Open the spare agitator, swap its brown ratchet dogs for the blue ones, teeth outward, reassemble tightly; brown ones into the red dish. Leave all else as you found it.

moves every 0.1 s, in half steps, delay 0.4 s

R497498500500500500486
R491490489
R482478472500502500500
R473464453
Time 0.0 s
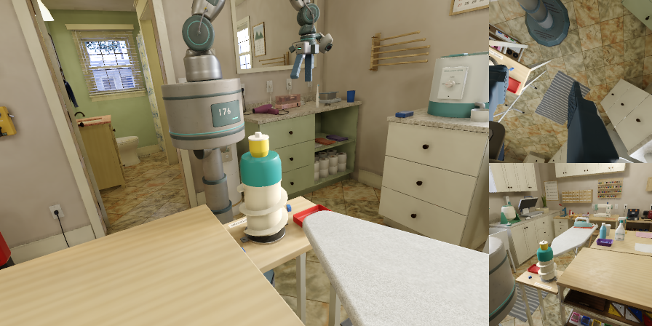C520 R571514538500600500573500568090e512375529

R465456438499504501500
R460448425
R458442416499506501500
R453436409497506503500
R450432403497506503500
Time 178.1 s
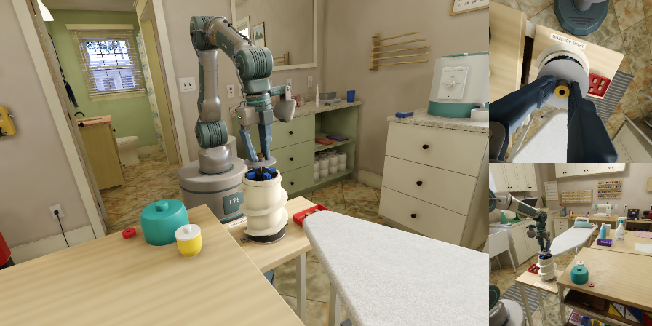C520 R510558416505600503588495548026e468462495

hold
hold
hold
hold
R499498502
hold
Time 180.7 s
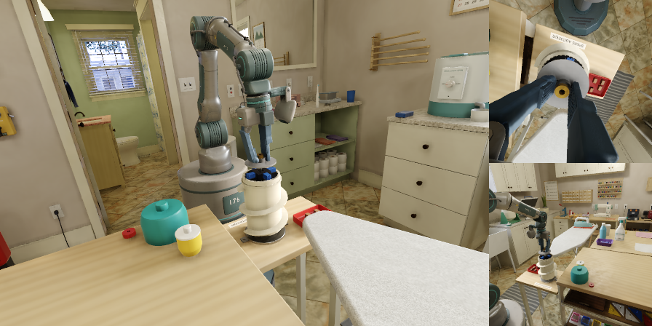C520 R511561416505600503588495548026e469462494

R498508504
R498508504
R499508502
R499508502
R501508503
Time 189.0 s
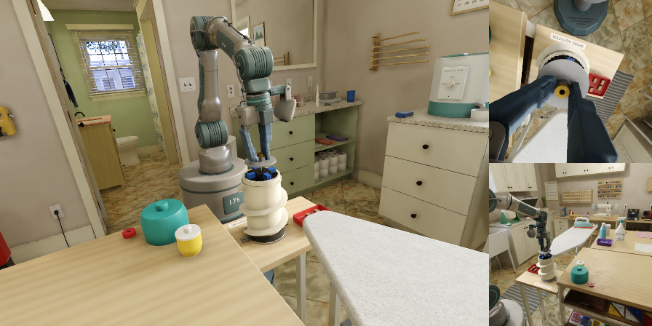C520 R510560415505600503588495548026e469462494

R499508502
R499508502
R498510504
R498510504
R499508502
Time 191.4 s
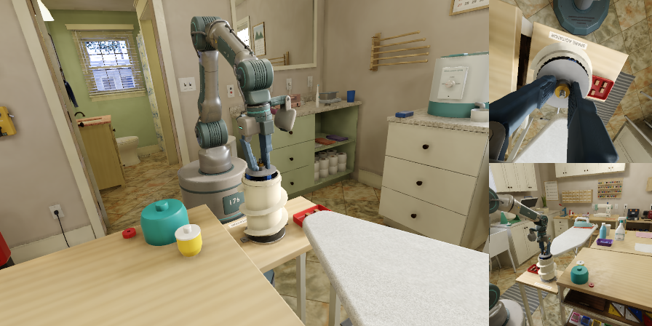C520 R510567416505600503588494548026e470463492

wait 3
R501496503
R503490504
R503480504
R500470504
R498464504
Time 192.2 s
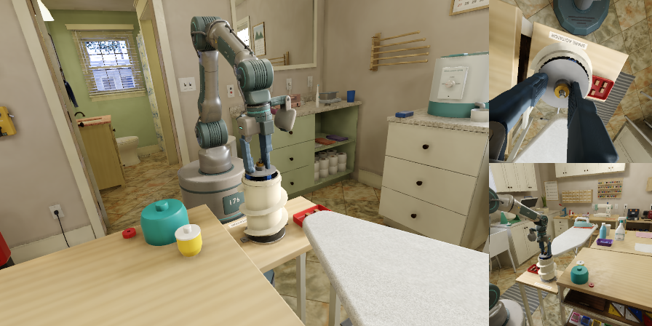C520 R510567416505600503588494548039e470463492

R499458502
R490458501500498500511
R473464499500492500500
R451474498501486498500
R432484493501480498500
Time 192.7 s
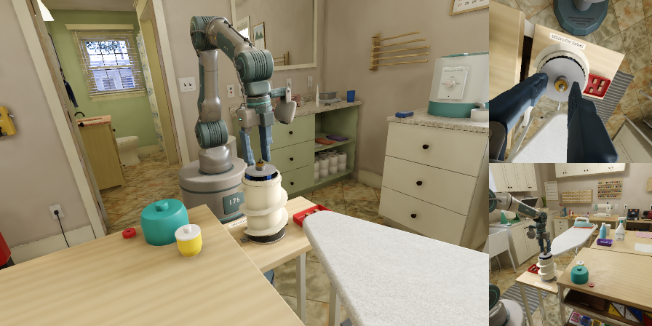C520 R511559416505600503588494548039e469462495

R414494491500476500500
R400502488500472500500
R386510485500470500500
R379518482499468502500
R375524481499468504500
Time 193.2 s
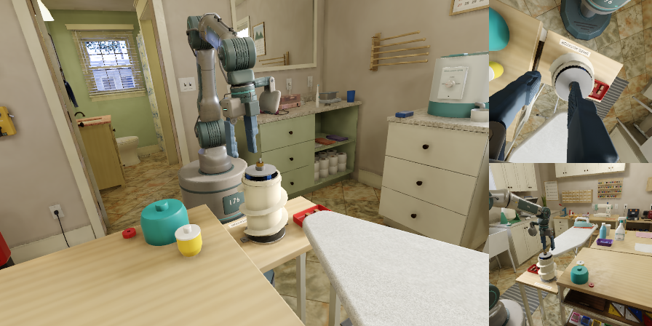C520 R496554414505600504580493560050e464461498

R375528481498466504500
R374530477498466504500
R376534476498466504500
R378540476497466502500
R380544472495466503500
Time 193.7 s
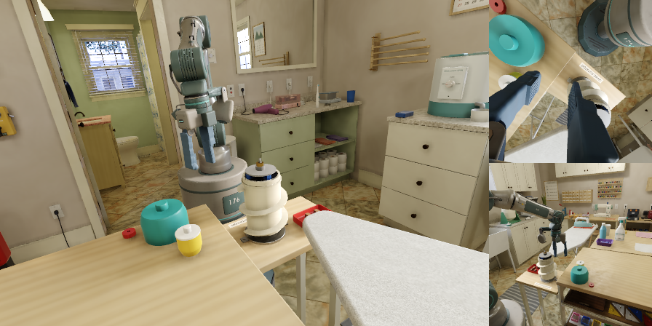C520 R464559409504600505558494581050e457461495

R386548469495468504500
R397554468495470504500
R412562468497472503500
R431568467497474503500
R452568467497476503500
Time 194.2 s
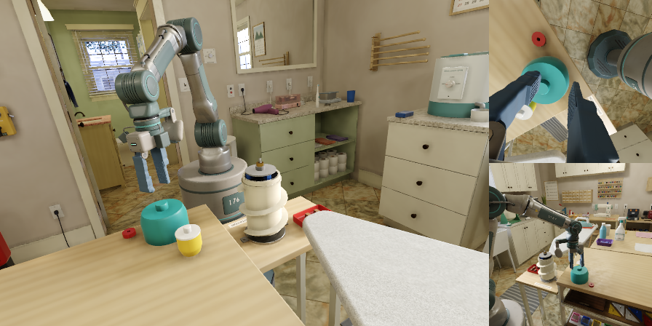C520 R432570401502600503531497595050e448465484

R471562472496482503500
R486544482496488502500
R495518492
hold
hold
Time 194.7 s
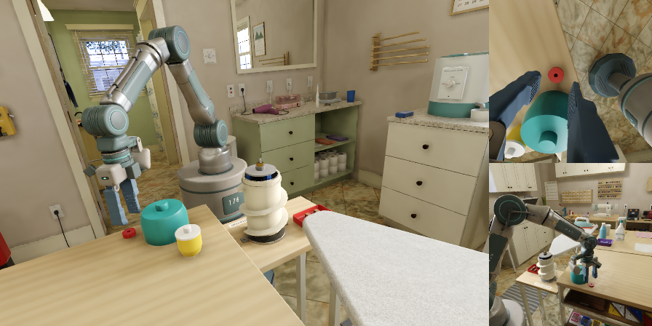C520 R415588392501600501509499600050e440474469

hold
hold
R500506500
R502514498
R502522498
R502524498500498500500
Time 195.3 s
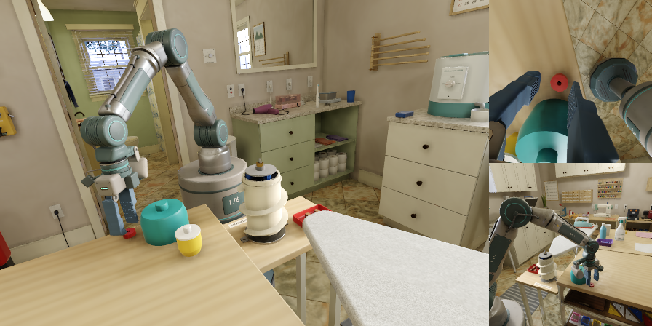C520 R415590391500600500506500600050e439475468

R500518500
R500508500500500500472
hold
R500498502
hold
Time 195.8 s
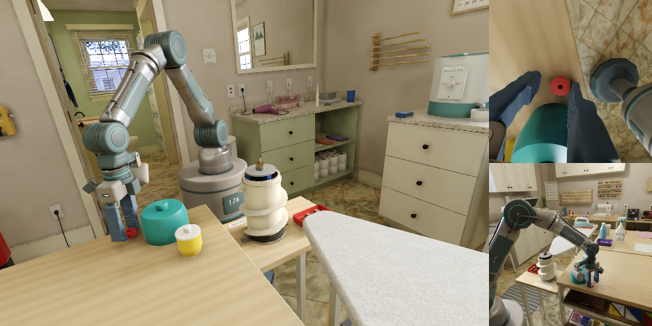C520 R415596390500600500505500600050e438477464

hold
hold
R500486502
R500470504
R502448508
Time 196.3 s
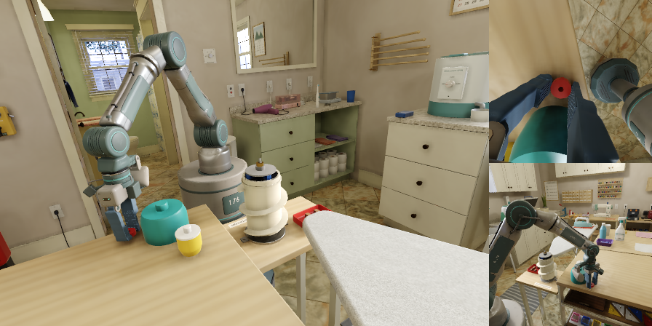C520 R415597390500600500506500600032e438477464

R509432513500498500500
R521418519500496500500
R535416522500494500500
R555422525500492500500
R573430529500490498500
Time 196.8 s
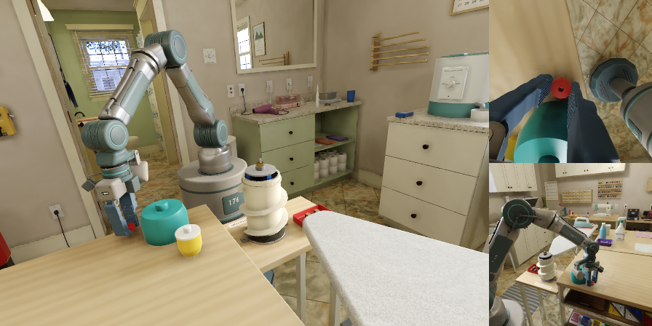C520 R416587391500600500505500600032e440474469

R591438532500486498500
R602446534500484500500
R611454536502484500500
R618460537502482498500
R621468537500480498500
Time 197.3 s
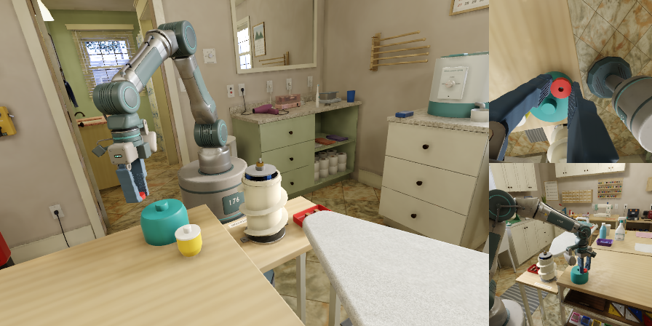C520 R429569397500600500498500600032e449465484

R622474536500480498500
R624480535500482498500
R622484533500482498500
R617488534501482496500
R611490533501482496500
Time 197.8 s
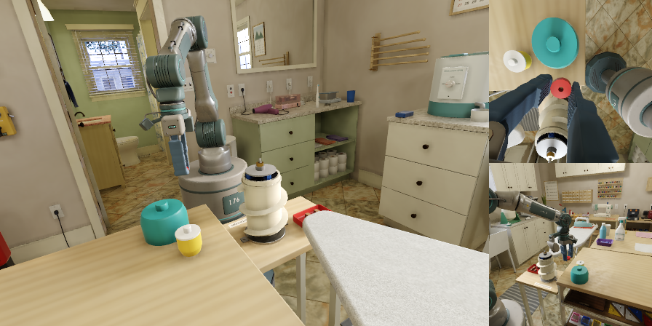C520 R463558407499600500479500598032e458461496

R600494527501484498500
R590498523501486498500
R572500519501490498500
R554500516501492498500
R530500511
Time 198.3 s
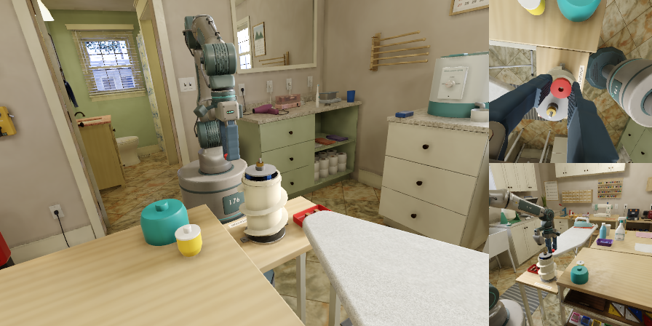C520 R491555414499600500465500594032e464460500

hold
hold
hold
hold
R499504502498494499500
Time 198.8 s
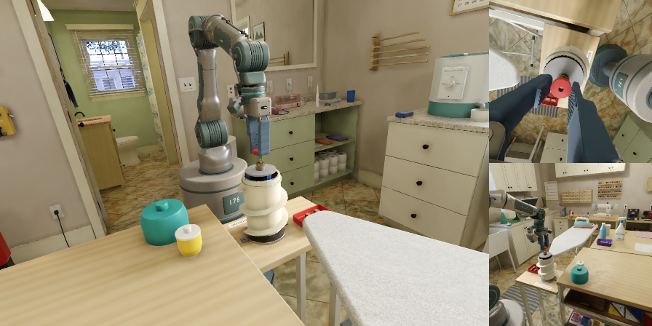C520 R506556418500600500458500591032e467461499

R498508499498484499500
R495508497500462500500
R493506496500440500500
R492504495500416500500
R491504492500398500500
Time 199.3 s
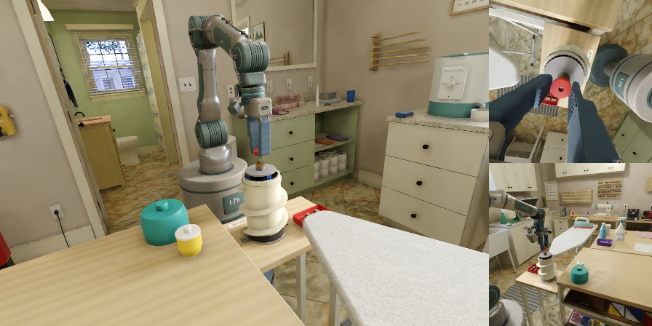C520 R506557418500600500455500590032e466461499

R491504489498396501500
R494502489498404501500
R497504490500420500500
R499504492500442500500
R500506496498468500500
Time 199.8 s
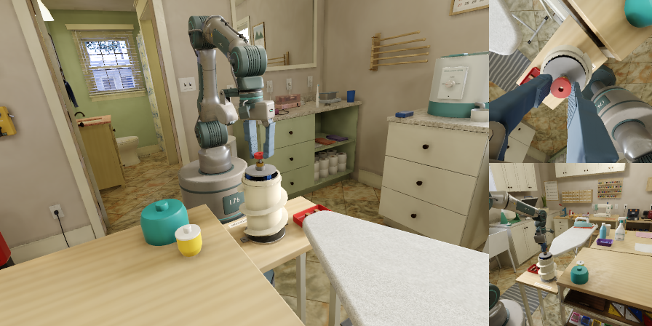C520 R504559415500600500405500530032e467461497

R500506500498490500500
hold
hold
R501500508500548500500
R502500514498594500500
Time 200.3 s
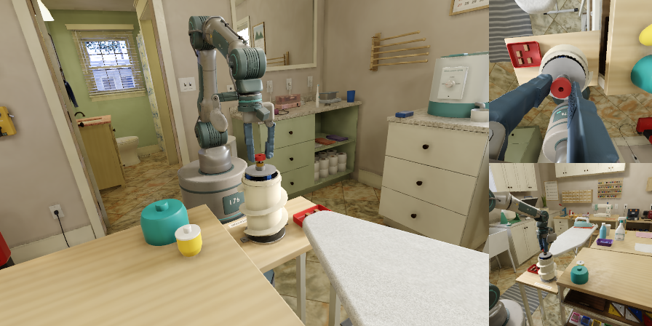C520 R503560414500600500401500485032e467462495

R506500516498616500500
R509500515500620498500
R512500512499620498500
R513500511499622498500
R515500508499622499500
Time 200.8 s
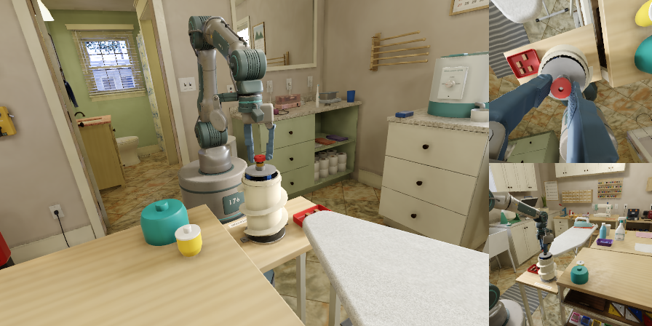C520 R504560416499600499408500539032e467461497

R516500504498622499500
R516500501499622498500
R516500497498620498500
R515500493498620498500
R513500490497622499500
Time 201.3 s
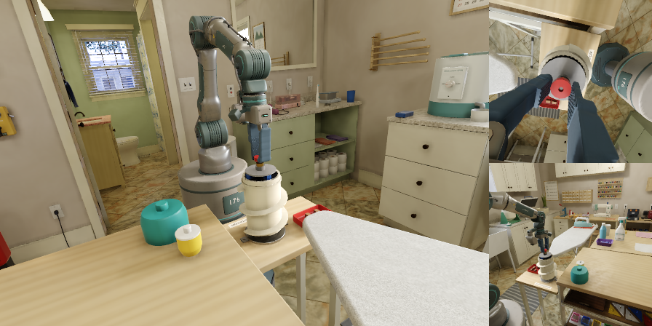C520 R507561418499600500494500600032e468461497

R510500486497622499500
R505500486497622500500
R502500485497622501500
R498500485498622501500
R495500486496620502500
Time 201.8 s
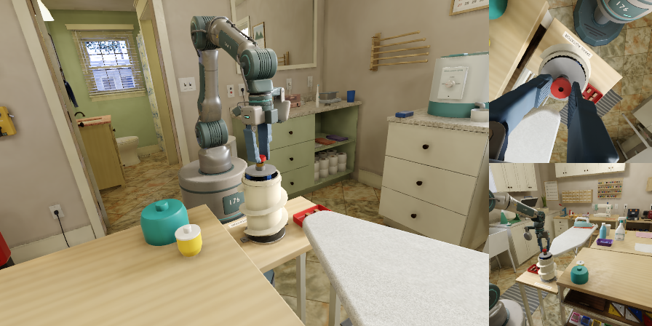C520 R511561416500600501587499550032e470462494

R492500487496620503500
R489500489499622503500
R487500492499622503500
R484500496500622503500
R485500498501622503500
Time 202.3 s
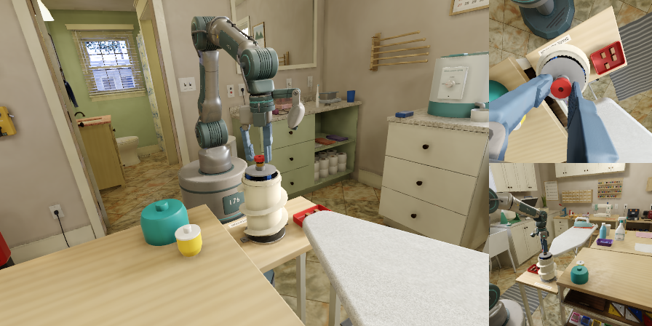C520 R511561412501600500589499455032e470463492

R484500503499622502500
R484500505500620502500
R487500508500610502500
R490500508500594500512
R494498506500558500500
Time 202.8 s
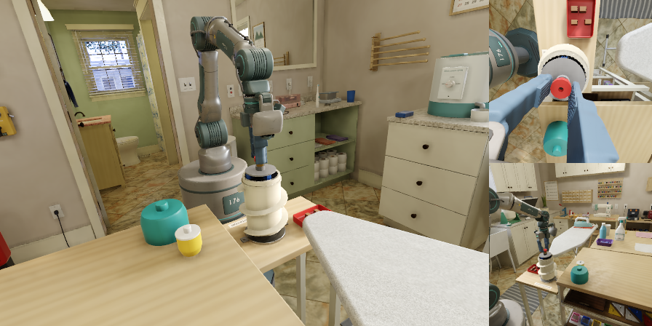C520 R507561410501600499498499400032e469463492

R498498501501514502500
R506496497501458501500
R510496493500412500500
R512496493500388500500
R516498496500382500500
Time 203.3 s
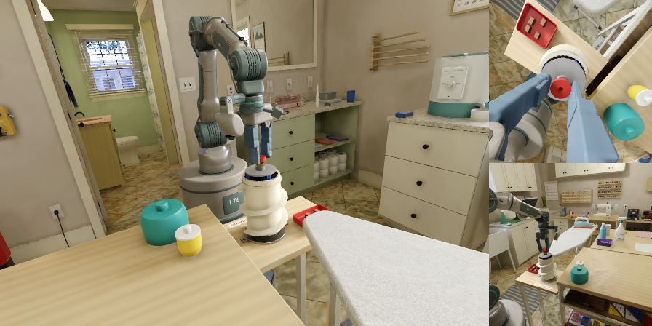C520 R504561411500600499429500429044e468463493

R519498501500382500500
R518498508500380500500
R516496511500380500500
R515498515501382498500
R512498517501382498500
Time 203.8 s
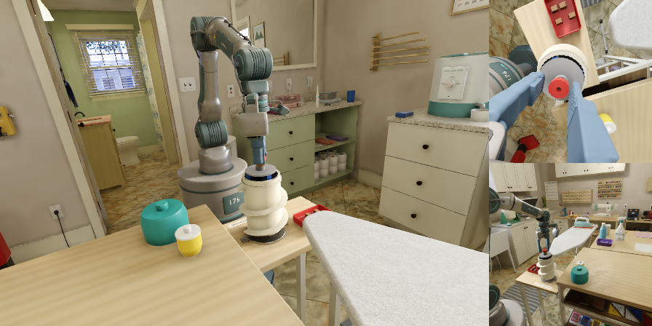C520 R508561409500600500509500400044e470464491

R508498519500380500500
R504498520500380500500
R499498521500382500500
R495498520502382500500
R492498521502380500500
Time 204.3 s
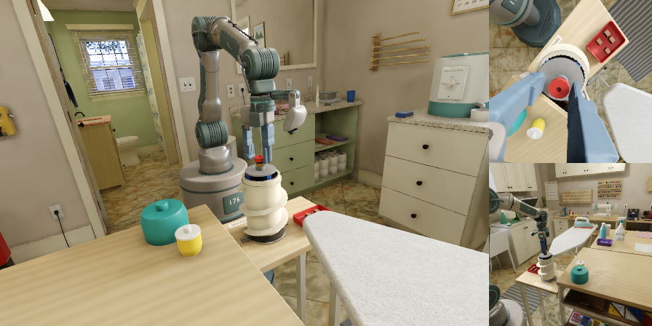C520 R512561412500600500593500464044e471463493

R488496519500380500500
R484496515500380500500
R481498512501382502500
R481498506501382502500
R480498502500380500500
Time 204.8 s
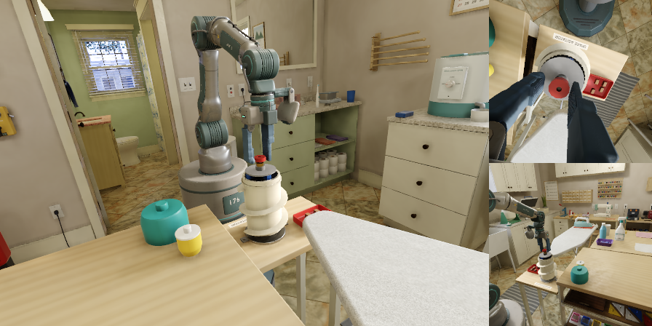C520 R511561418500600499566500575044e469462497

R480496499500380500500
R481498495500382500500
R484498491502382501500
R488498486502380501500
R492498483499382501500
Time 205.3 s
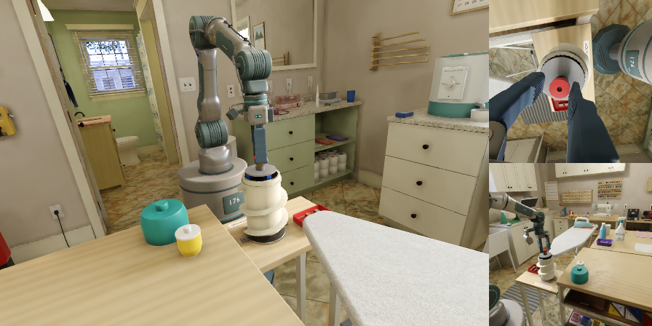C520 R506561419500600500472501596044e467461499

R498498485498392501500
R501496489500408500478
R501498494500444500500
hold
hold
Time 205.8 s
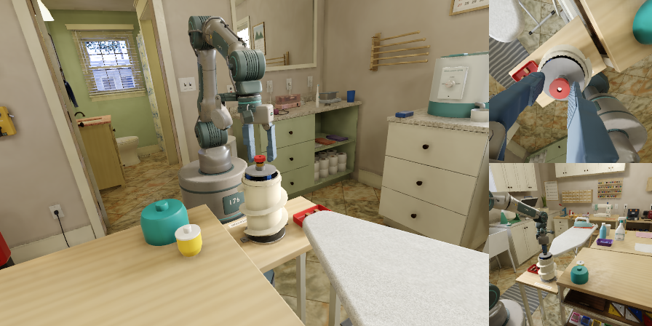C520 R503561415500600500402500519044e467462496

R499496504500500500500
hold
hold
hold
R501496510498546500500
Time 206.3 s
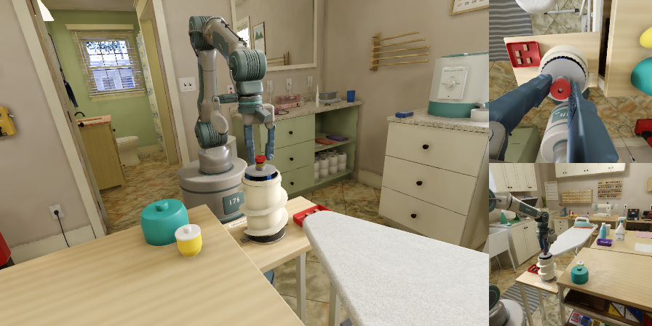C520 R503561413500600500401500485032e468462495

R500496516498594500500
R504496518500614498500
R508496519500618498500
R512496517499620498500
R515496514499618498500
R518496510498618499500
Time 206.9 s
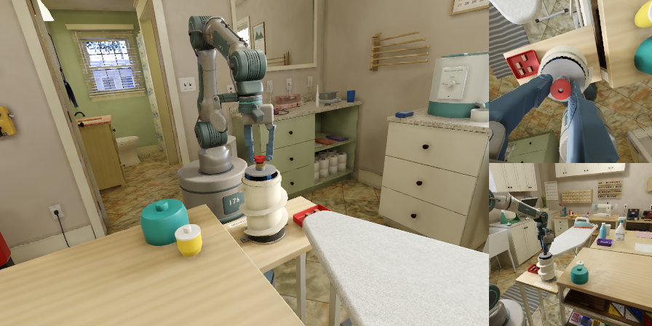C520 R503561415499600499404500529032e467462497

R519498506498620499500
R518498501497620497500
R518498497496618498500
R517498493496618499500
R515498489496620500500
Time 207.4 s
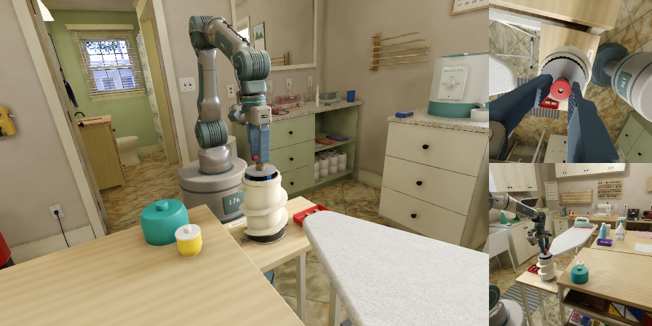C520 R506561418499600501483499599032e468461497

R512498486496620501500
R509498484497618500500
R505498482497618501500
R501498482498618501500
R497498482498618502500
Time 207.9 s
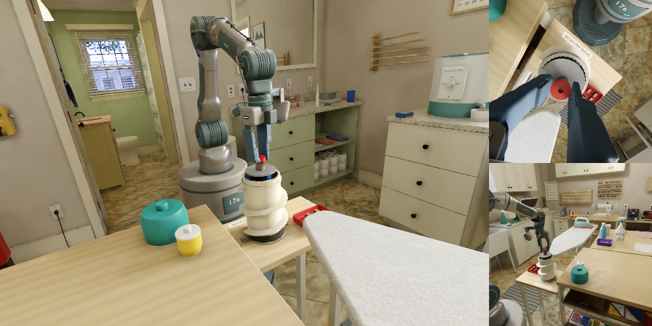C520 R510561417500600501581499559032e469462495

R493496483498620502500
R488496485499620503500
R485496488499618503500
R483496492500618503500
R481496496501620503500
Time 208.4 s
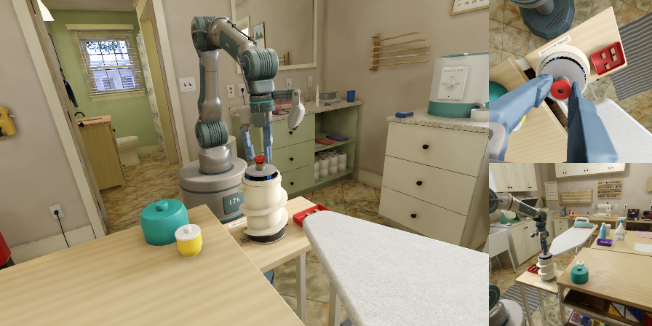C520 R511561412501600500583499444032e470463492

R481496500501620503500
R482496504500618502500
R483496506500608502500
R486496509501592502512
R491496508501556502500
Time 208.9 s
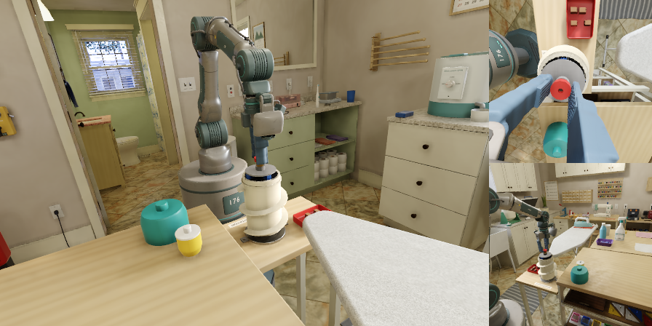C520 R507561410501600499487500401032e469463492

hold
R500498503
R501500501500492500500
R506500497500454500500
R510498493500410500500
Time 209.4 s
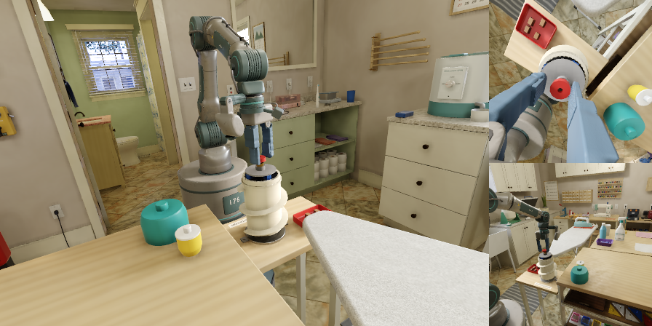C520 R504561411500600500429500430044e468463493

R514498492500388500500
R517496494500382500500
R519496501500380500500
R518498508500380500500
R516498511500382500500
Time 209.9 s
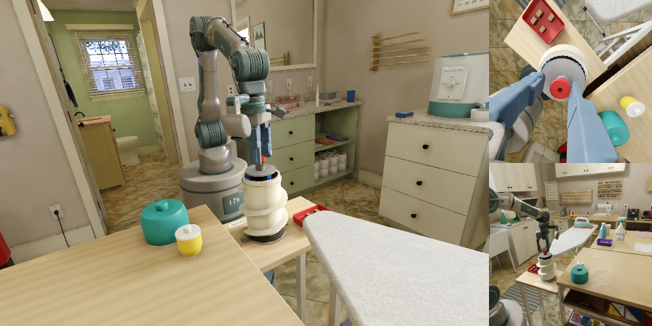C520 R506561410500600500466500406044e469463491

R516498514500382500500
R512498517501380498500
R507498520502380499500
R502498521500382500500
R499496521500382500500
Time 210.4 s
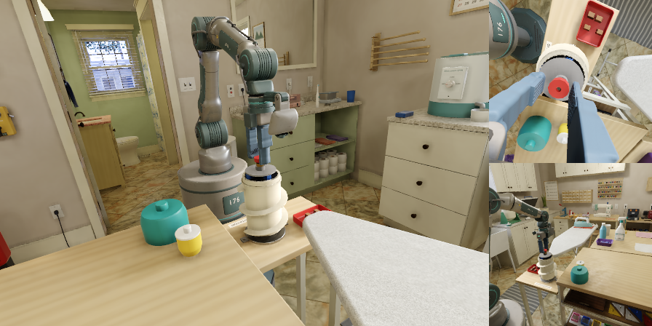C520 R511561411500600499576500435044e471463491

R497496520500380500500
R492498521502380500500
R488498519502382501500
R484498515500382500500
R481498512500380500500
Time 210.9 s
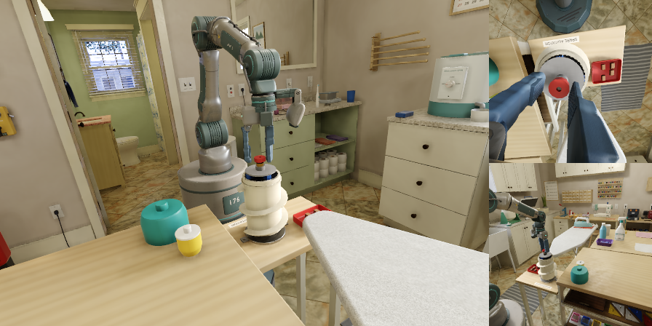C520 R512561416500600499592500540044e470462495

R479496507501380502500
R480498502501382502500
R482498497500382500500
R481498493500380500500
R482496491502380501500
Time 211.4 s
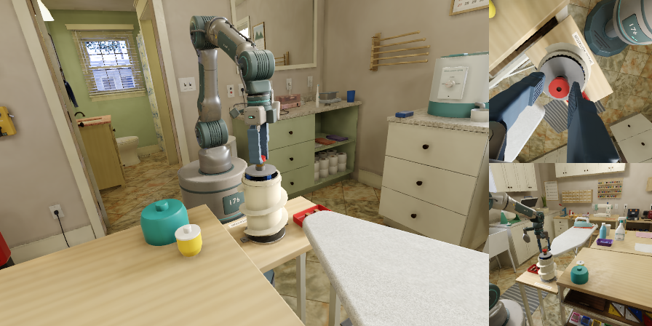C520 R508561419500600499516500599044e467461498

R489498488502380501500
R494498484500382500500
R497498486500392500500
R501498489498408501478
R501498494498444500500
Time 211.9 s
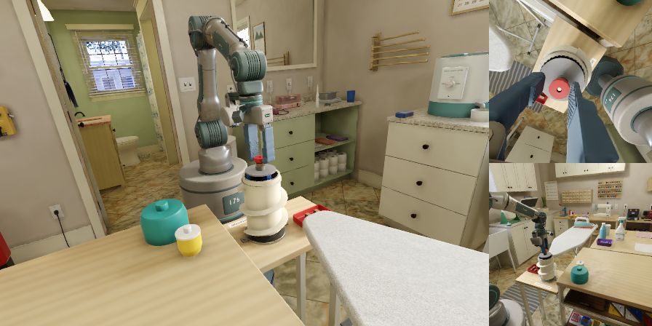C520 R503561417500600500419500558044e467461497

hold
hold
hold
hold
R501496508500546498500
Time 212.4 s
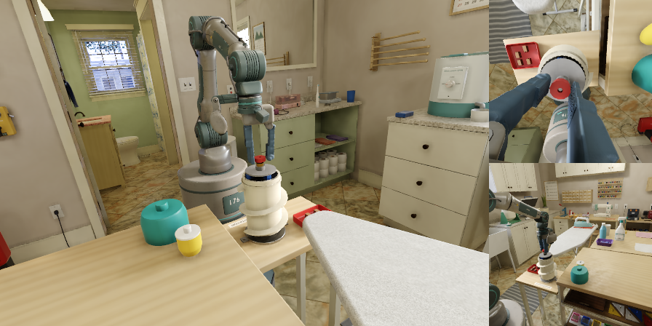C520 R503561413500600500401500485033e467462495

R502496514500594498500
R506496518498614498500
R507496517498618498500
R511496515499620498500
R514496512499620498500
